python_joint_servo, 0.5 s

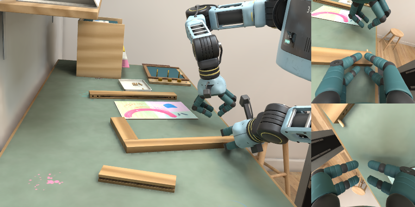R joints 75 39 -98 122 -91 87 -73, 277 -104 36, -31 -6 -95, 87 -41 -26, 16, tips 19 -16 109, 19 17 110, -19 16 109, -19 -16 109. L joints 37 72 -83 132 -80 23 -141, 275 56 31, 2 -84 -54, -97 -14 18, 4, tips 19 10 131, 19 -10 131, -19 -14 133, -19 10 131. Torso joints 674. Base. Camera 644 892 396, -16 -94 -31, -99 14 10
right.servo_j([1.309, 0.688, -1.709, 2.132, -1.596, 1.516, -1.277])
right.gripper.move(0.016)
right.move_thumb(0.019, -0.016, 0.109)
right.move_index(0.019, 0.017, 0.110)
right.move_middle(-0.019, 0.016, 0.109)
right.move_ring(-0.019, -0.016, 0.109)
left.servo_j([0.642, 1.257, -1.455, 2.297, -1.392, 0.396, -2.466])
left.gripper.move(0.004)
left.move_thumb(0.019, 0.010, 0.131)
left.move_index(0.019, -0.010, 0.131)
left.move_middle(-0.019, -0.014, 0.133)
left.move_ring(-0.019, 0.010, 0.131)
torso.move(0.674)
base.move(0.000, 0.000, 0.000)

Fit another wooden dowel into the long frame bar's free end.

right.servo_j([1.356, 1.117, -1.637, 2.029, -1.546, 1.519, -0.807])
left.servo_j([0.638, 1.252, -1.454, 2.288, -1.386, 0.394, -2.477])
left.move_index(0.019, -0.010, 0.132)
left.move_middle(-0.019, -0.009, 0.130)
left.move_ring(-0.019, 0.011, 0.131)
